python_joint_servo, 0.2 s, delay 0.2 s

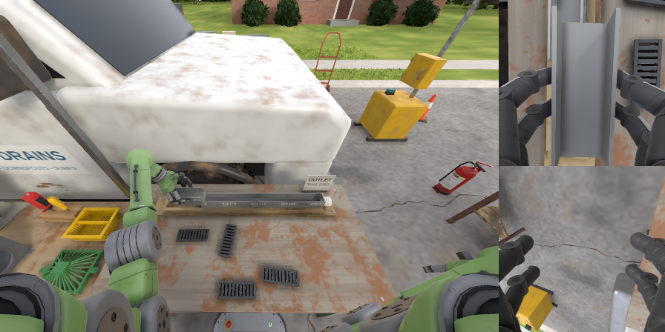R joints 71 -19 59 84 42 -120 -119, 237 -641 1042, 16 -42 -89, 5 91 -42, 95, tips 19 -55 147, 18 56 147, -18 56 147, -18 -55 147. L joints 23 8 73 18 69 -127 26, 569 294 1010, 9 -39 -92, -100 0 -9, 49, tips 18 34 146, 18 -31 146, -18 -31 146, -18 34 146. Torso joints 803. Base. Head 0 45. Camera 115 0 1652, 71 0 -71, 0 -100 0
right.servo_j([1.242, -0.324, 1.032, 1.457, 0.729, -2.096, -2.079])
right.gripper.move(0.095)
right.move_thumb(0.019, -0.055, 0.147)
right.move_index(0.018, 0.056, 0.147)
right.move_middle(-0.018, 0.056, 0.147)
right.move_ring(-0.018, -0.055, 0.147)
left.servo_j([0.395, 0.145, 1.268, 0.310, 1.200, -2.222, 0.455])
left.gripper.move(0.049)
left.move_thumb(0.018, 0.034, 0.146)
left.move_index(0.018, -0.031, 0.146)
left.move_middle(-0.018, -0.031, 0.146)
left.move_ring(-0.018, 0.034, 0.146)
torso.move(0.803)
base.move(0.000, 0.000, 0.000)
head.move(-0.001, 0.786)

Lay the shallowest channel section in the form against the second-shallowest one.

right.servo_j([1.245, -0.323, 1.031, 1.457, 0.730, -2.094, -2.082])
right.gripper.move(0.096)
right.move_thumb(0.019, -0.056, 0.147)
right.move_ring(-0.018, -0.056, 0.147)
left.servo_j([0.452, 0.441, 0.870, 0.284, 1.086, -2.052, 0.238])
left.gripper.move(0.034)
left.move_thumb(0.018, -0.004, 0.130)
left.move_index(0.018, 0.023, 0.115)
left.move_middle(-0.018, 0.022, 0.114)
left.move_ring(-0.018, -0.022, 0.114)
head.move(0.001, 0.785)
